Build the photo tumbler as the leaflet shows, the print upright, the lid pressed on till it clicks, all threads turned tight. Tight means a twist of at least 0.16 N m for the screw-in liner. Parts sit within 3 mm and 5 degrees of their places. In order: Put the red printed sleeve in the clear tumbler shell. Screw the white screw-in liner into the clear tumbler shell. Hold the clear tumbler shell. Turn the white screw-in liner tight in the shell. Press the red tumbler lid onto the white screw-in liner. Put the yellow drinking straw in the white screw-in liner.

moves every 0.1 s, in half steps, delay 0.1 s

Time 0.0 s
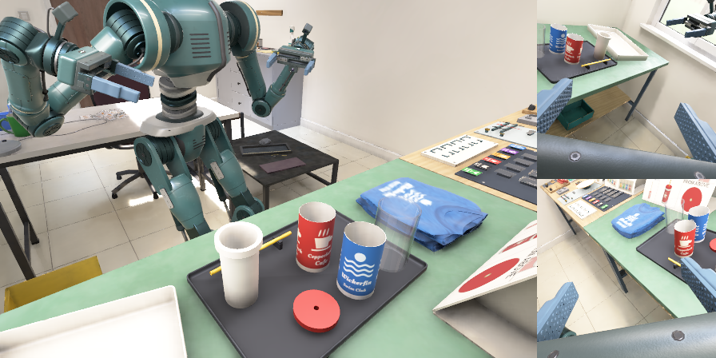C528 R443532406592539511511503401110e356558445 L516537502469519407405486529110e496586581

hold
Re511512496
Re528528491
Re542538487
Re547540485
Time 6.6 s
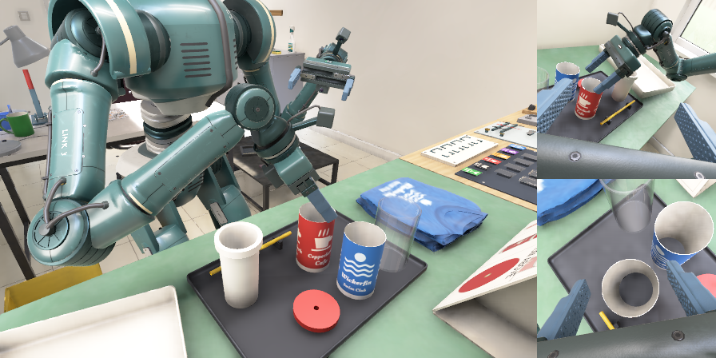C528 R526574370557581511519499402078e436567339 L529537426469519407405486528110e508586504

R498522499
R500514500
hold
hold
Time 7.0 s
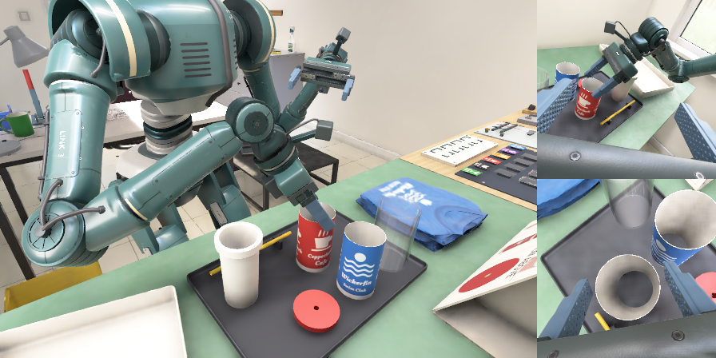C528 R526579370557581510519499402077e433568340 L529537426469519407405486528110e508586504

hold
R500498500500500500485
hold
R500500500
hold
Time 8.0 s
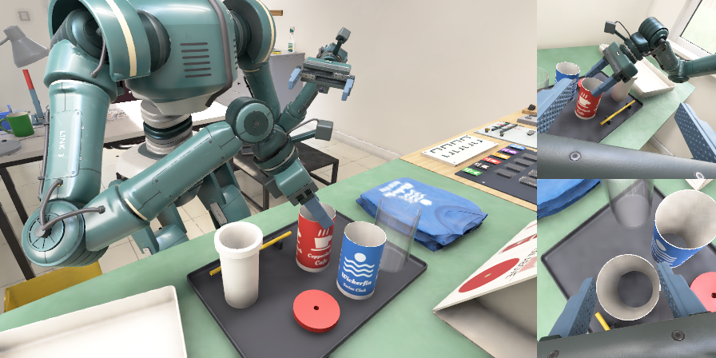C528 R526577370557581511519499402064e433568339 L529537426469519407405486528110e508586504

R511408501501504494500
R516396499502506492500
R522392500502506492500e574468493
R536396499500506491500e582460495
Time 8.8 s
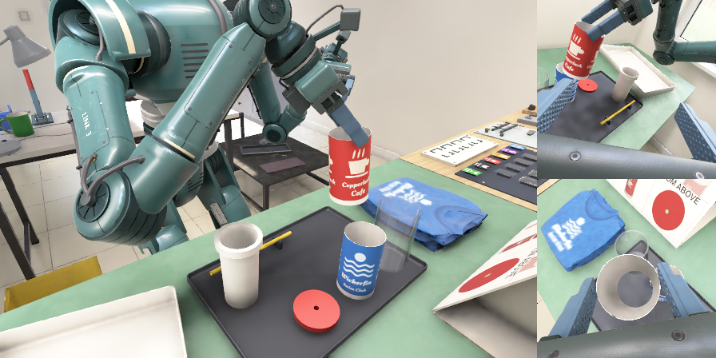C528 R538540369567574507512499401064e458552334 L529537426469519407405486528110e509586504

R583514502501504494500
R568530502501502494500
R547534500500502496500
R525524499
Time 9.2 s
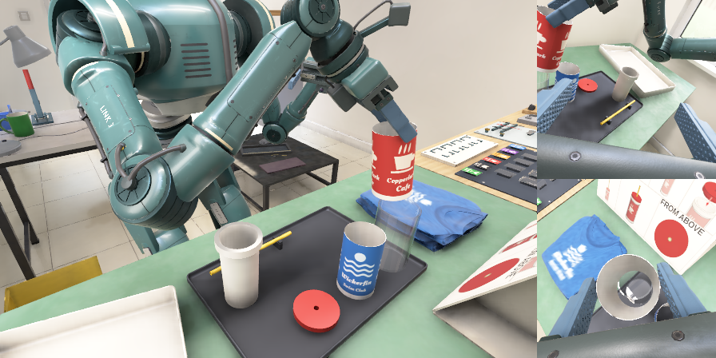C528 R554540370570571507510500401064e467551338 L529537426469519407405486528110e509586504

hold
hold
hold
R504510502498498499500
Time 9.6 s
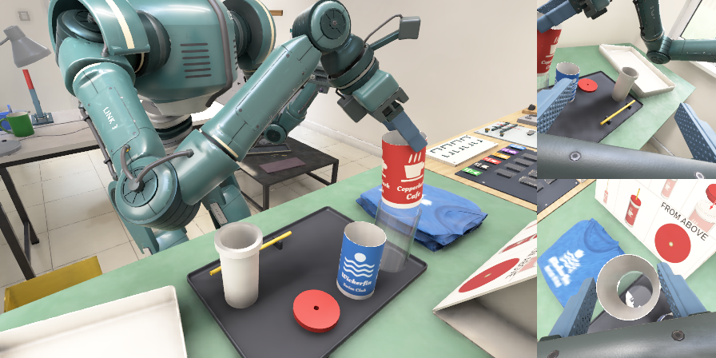C528 R558543370571570506509499400064e467552339 L529537426469519407405486528110e509586504

R509518504
R507518503500498500500
R502516501
R496512500
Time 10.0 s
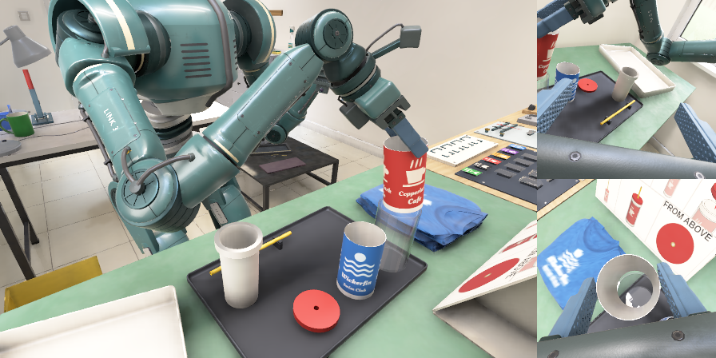C528 R559546370571570507511499401064e466553340 L529537426469519407405486528110e509586504

R494508499
R498508499499500502500
R504510500500500504500
R511512501499500511500
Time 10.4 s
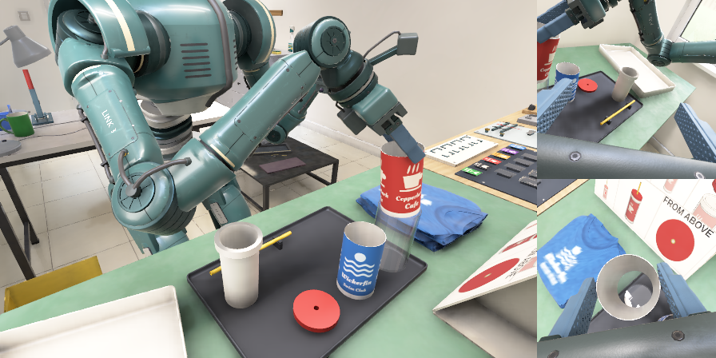C528 R558548370570571507511499401064e466554340 L529537426469519407405486528110e509586504

R514508502498500514500
R511504501497500512500
hold
hold
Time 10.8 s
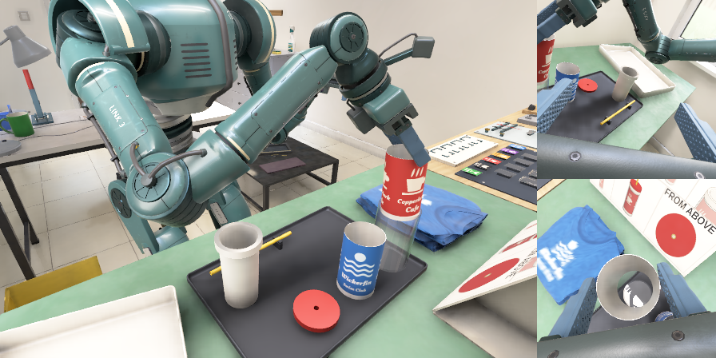C528 R561549371565576506511498401064e470551341 L529537426469519407405486528110e509586504

R500500500
R502502501502500501500
R508508502500500509500
R515514501500500518500
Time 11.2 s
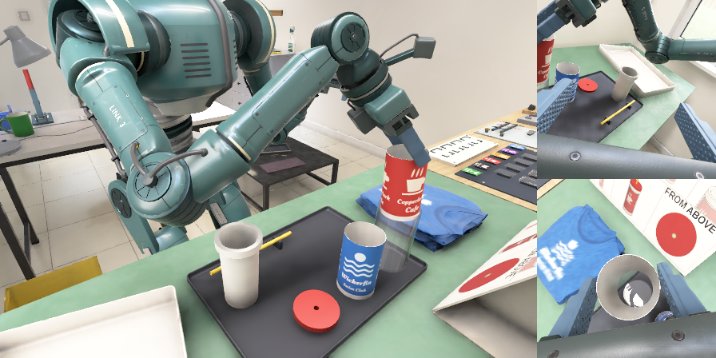C528 R561550371564577506511499401064e470551341 L529537426469519407405486528110e509586504

R513524502499500515500
R504536500
R500552500
R498564499
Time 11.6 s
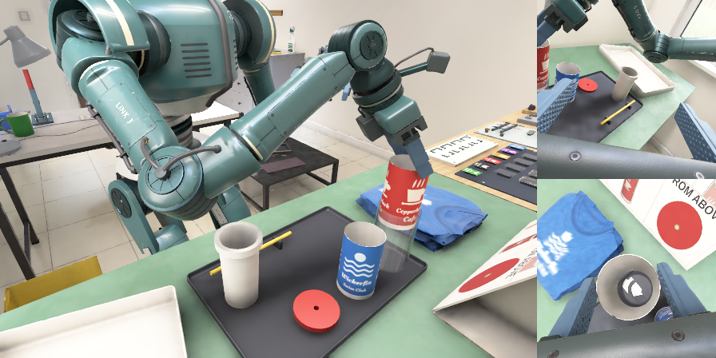C528 R563556371557582506511499401064e473550343 L529537426469519407405486528110e509586504

R500570500e475538510
R500566500
R499556502
R498542499500500500514
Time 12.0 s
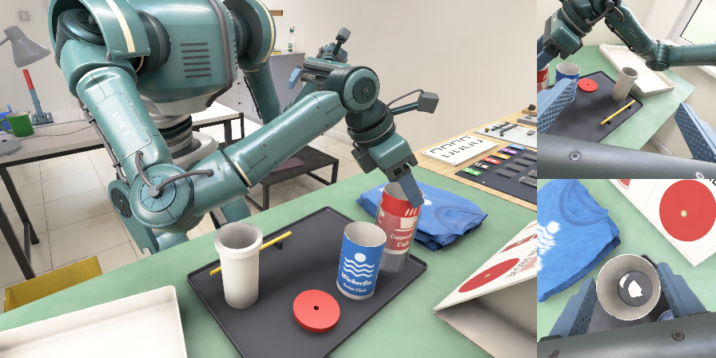C528 R563570371557582506511499401064e468557344 L529537426469519407405486528110e509586504

R500524500
R500508500
hold
hold
hold
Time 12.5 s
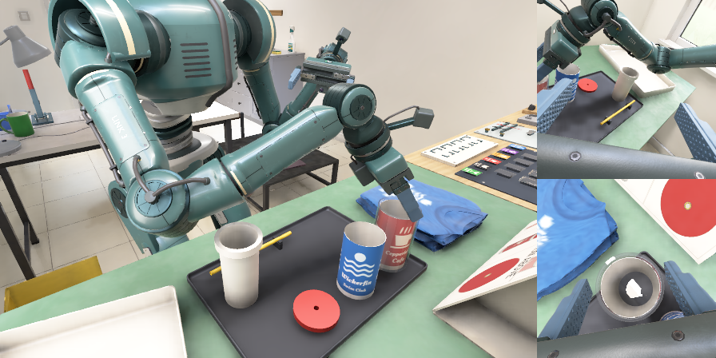C528 R563574371557582506511499401078e466559345 L529537426469519407405486528110e509586504

R483490494496494503500
R464480487490488506500
R441476480485478513500
R425478477481468517500
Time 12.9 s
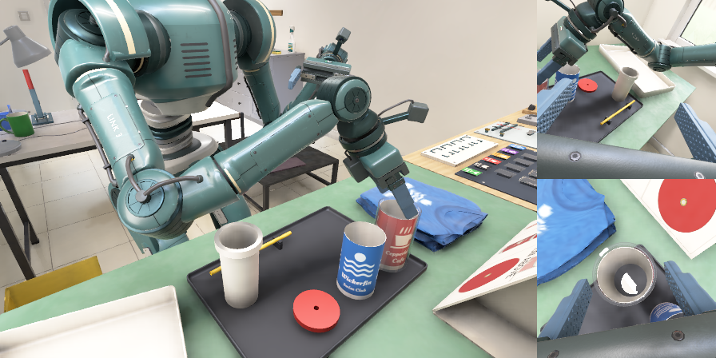C528 R556571369553585505520494402078e464557341 L529537426469519407405486528110e509586504

R410482470478460523500
R398486467476454526503
R395492465476450526500
R394496467478448527505
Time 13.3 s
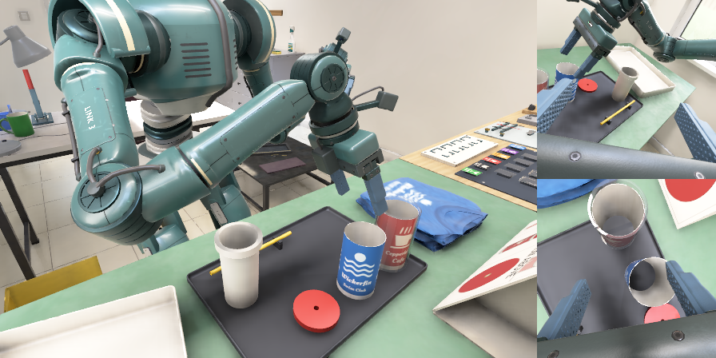C528 R536568362537593504551484416081e454550331 L529537426469519407405486528110e509586504

R394498467482448529500e445452453
R394500467484448528506e438440453
R395502465488448530500e432434456
R395502465491448529500e433446468
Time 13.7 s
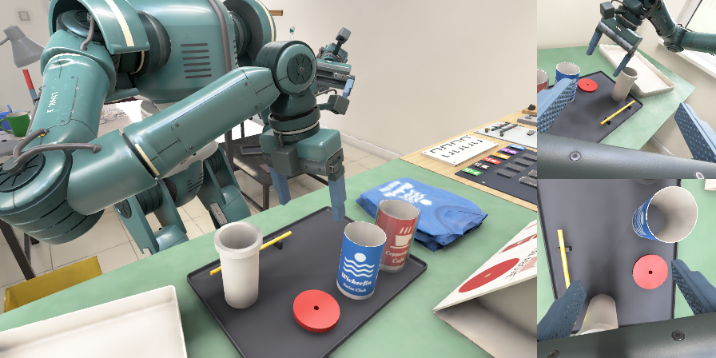C528 R516568356520598502578486439092e445542324 L529537426469519407405486528110e509586504

R400504468493456523500
R407508471495464520500
R425508477498476514500
R444508482500488509500
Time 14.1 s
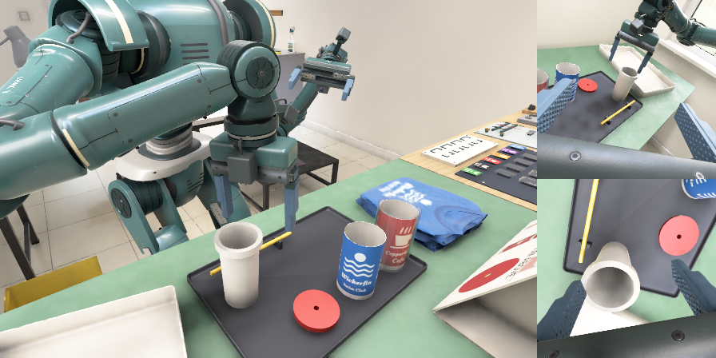C528 R496569349504600500594497465092e430534318 L529537426469519407405486528110e509586504

R469504490500496504500
R488502497
hold
hold
R501512498
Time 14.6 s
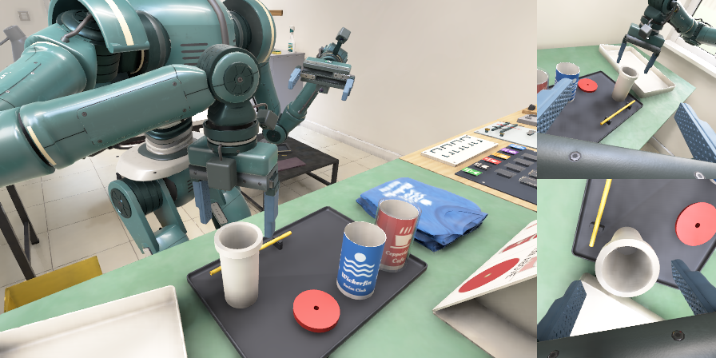C528 R491570348501600500595499469092e423532318 L529537426469519407405486528110e509586504

R501524498500500500494
R499530497
R499528497
R500520500
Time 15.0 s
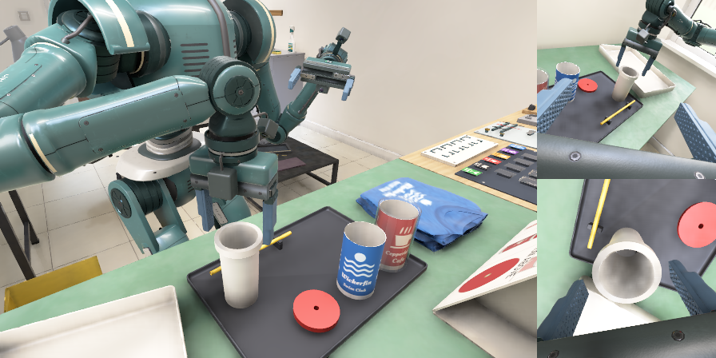C528 R491574347501600500595499469086e422533318 L529537426469519407405486528110e509586504

R500514500
hold
hold
hold
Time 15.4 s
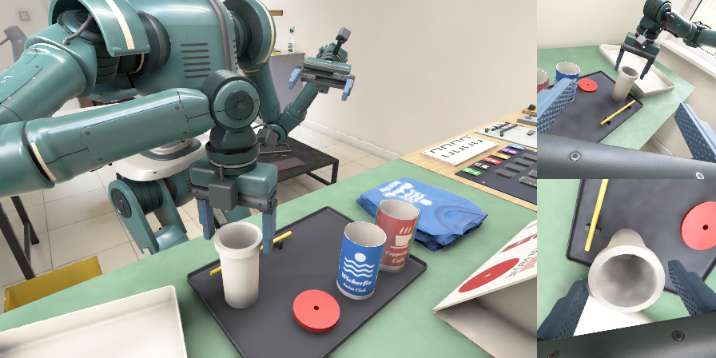C528 R491577347501600500595499469086e422534319 L529537426469519407405486528110e509586504

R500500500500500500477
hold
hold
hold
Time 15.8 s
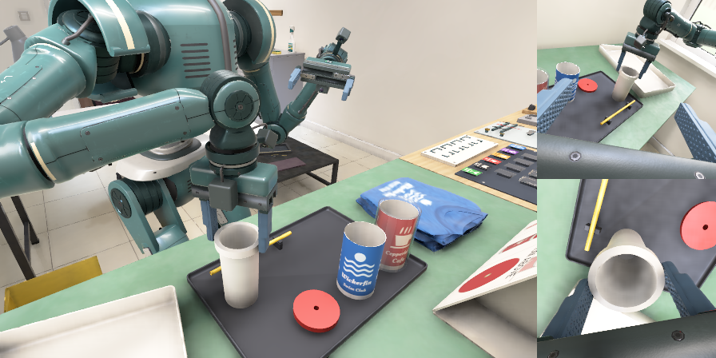C528 R491577347501600500595499469072e422534319 L529537426469519407405486528110e509586504

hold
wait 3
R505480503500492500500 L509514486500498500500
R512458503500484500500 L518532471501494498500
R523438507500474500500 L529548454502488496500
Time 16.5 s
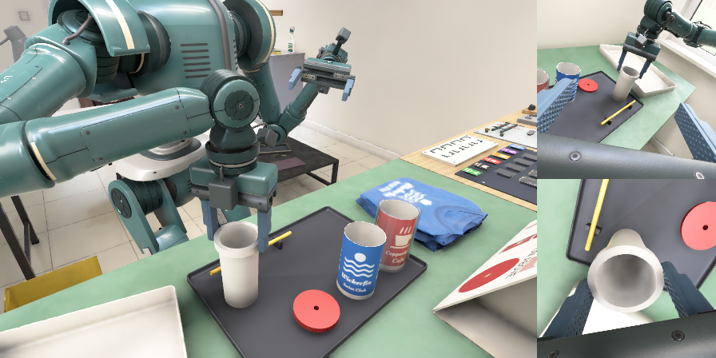C528 R491576348501600500596499470072e422534319 L530538425470520407405486528110e508586504

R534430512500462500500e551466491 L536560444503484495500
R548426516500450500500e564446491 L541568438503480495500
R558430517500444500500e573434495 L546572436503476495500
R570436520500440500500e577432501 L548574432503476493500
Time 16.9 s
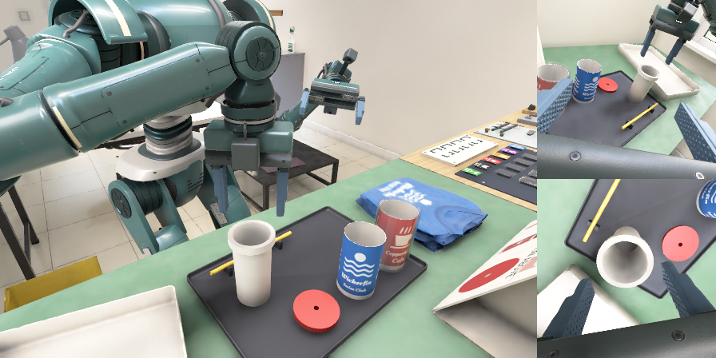C528 R498562350501600500600499497070e433527317 L537550413480522405402488518110e503588500

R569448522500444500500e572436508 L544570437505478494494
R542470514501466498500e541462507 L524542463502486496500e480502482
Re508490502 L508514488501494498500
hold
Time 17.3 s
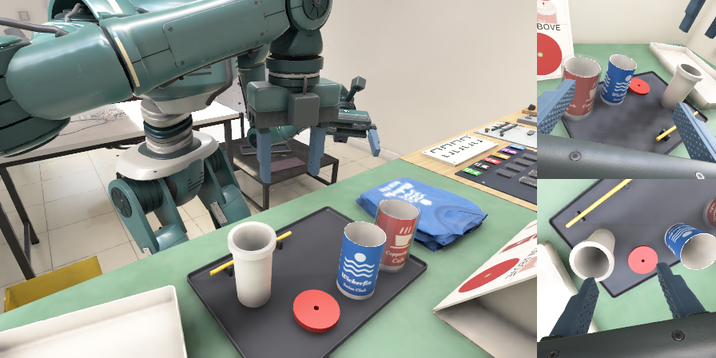C528 R510551354501600500594499533063e446515318 L545564401494524403400492504104e497589494

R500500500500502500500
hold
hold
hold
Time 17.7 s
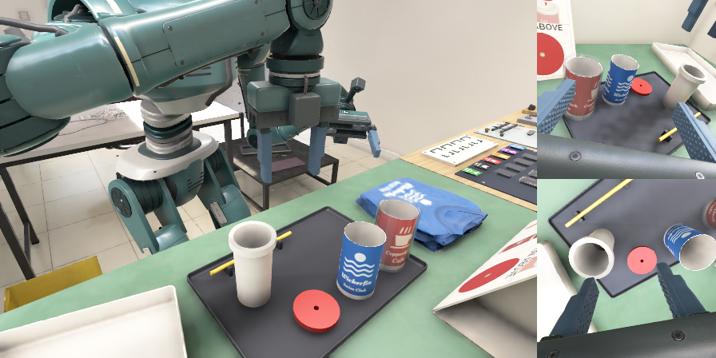C528 R510551354501600500595499533063e446515318 L545564401495525403400492503104e497589494

R490508497500492500500
R481516493500484500500 L500500500
R474526490500476500500
R468534489500470500512
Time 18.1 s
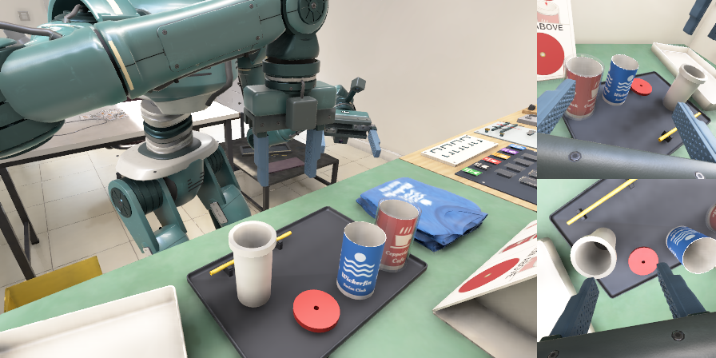C528 R508553353501600500593499538063e444516318 L545564401495525403400492503104e497589494

R466540488500464500500
R468544489500462500528
R469544490500462500500
R472544489498468499500
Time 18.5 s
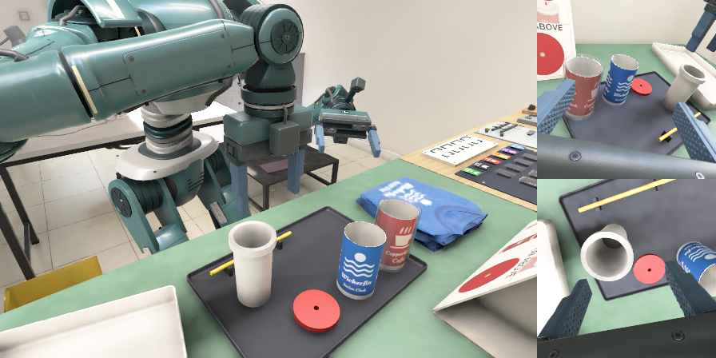C528 R501561351501600500580499559084e435519316 L545564401495525403400492503104e497589494

R476540491499474502500
R481532493499482502500
R491518496
R496506498500498500500
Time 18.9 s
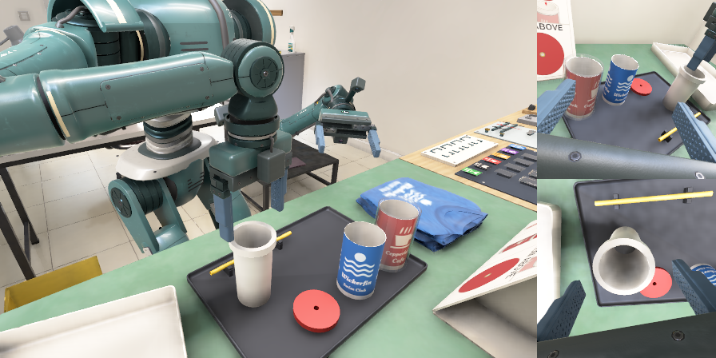C528 R497569349500600500567500574094e429521316 L545564401495525403400492503104e497589494

hold
hold
R500512500
R501524498500500500492
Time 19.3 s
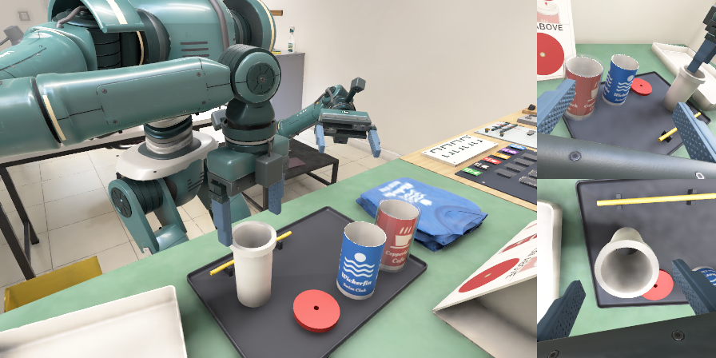C528 R496571349500600500567500575094e428522316 L545564401495525403400492503104e497589494

R501530498
R501526498
R500520500
R500512500
